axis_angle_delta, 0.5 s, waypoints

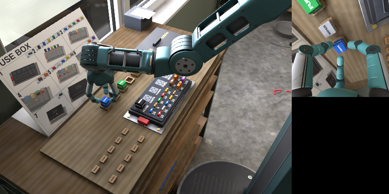R 575 51 67, 0 0 -100, -35 94 0, 41, tips 0 -29 153, 25 14 152, -25 14 152. Base. Camera 192 638 756, 25 -66 -71, -94 -35 -1

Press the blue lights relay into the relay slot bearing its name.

position: 0.0 0.1 -1.3; rotation: 0.12 -0.99 0.04 0.5; gripper: 4.1; thumb: 0.0 0.1 -0.1; index: 0.1 0.0 0.0; middle: 0.0 0.0 0.0
base: 0.0 0.0 0.0
